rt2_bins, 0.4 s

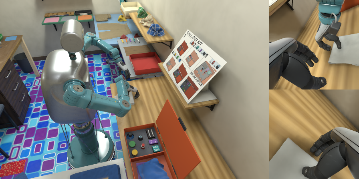R 445 49 21, -7 1 -100, 99 -7 -7, 39, tips 15 20 124, 21 74 125, 4 74 125. L 408 195 128, 0 -14 -99, -66 74 -11, 39, tips 15 -20 124, 21 -74 125, 4 -74 126. Base. Camera 234 -949 1012, 17 73 -66, 97 -23 0

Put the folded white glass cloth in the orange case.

0 128 128 124 128 128 128 167 129 131 128 128 126 128 128 126 128 128 128 128 128 128 128 151 128 128 128 128 128 128 128 128 128 128 128 128
